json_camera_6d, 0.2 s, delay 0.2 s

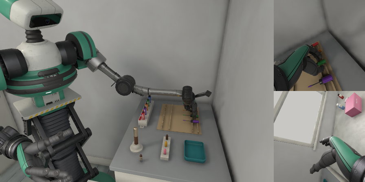R -173 150 428, 97 -26 5, 21 66 -72, 96, tips 15 -12 123, 21 106 124, 4 106 125, -13 107 122, -28 104 102. L 349 141 1054, 27 89 36, -23 42 -88, 26, tips 15 -26 124, 23 -67 125, 6 -67 125, -10 -40 66, -21 -39 60. Base. Camera 610, -4 -91 -42
{"right": {"position": [-0.173, 0.150, 0.428], "rotation": [-0.150, -0.707, -0.691, 0.213, 0.659, -0.721], "gripper": 0.096, "thumb": [0.015, -0.012, 0.123], "index": [0.021, 0.106, 0.124], "middle": [0.004, 0.106, 0.125], "ring": [-0.013, 0.107, 0.122], "little": [-0.028, 0.104, 0.102]}, "left": {"position": [0.349, 0.141, 1.054], "rotation": [0.934, -0.156, -0.320, -0.231, 0.420, -0.878], "gripper": 0.026, "thumb": [0.015, -0.026, 0.124], "index": [0.023, -0.067, 0.125], "middle": [0.006, -0.067, 0.125], "ring": [-0.010, -0.040, 0.066], "little": [-0.021, -0.039, 0.060]}, "base": [0.000, 0.000, 0.000]}

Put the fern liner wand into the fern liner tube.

{"right": {"position": [-0.173, 0.150, 0.428], "rotation": [-0.150, -0.707, -0.691, 0.213, 0.659, -0.721], "gripper": 0.096, "thumb": [0.015, -0.012, 0.123], "index": [0.021, 0.106, 0.124], "middle": [0.004, 0.106, 0.125], "ring": [-0.013, 0.107, 0.122], "little": [-0.028, 0.104, 0.102]}, "left": {"position": [0.350, 0.147, 1.058], "rotation": [0.934, -0.158, -0.321, -0.231, 0.420, -0.878], "gripper": 0.013, "thumb": [0.015, -0.032, 0.124], "index": [0.023, -0.060, 0.125], "middle": [0.006, -0.058, 0.125], "ring": [-0.010, -0.040, 0.065], "little": [-0.021, -0.039, 0.060]}, "base": [0.000, 0.000, 0.000]}
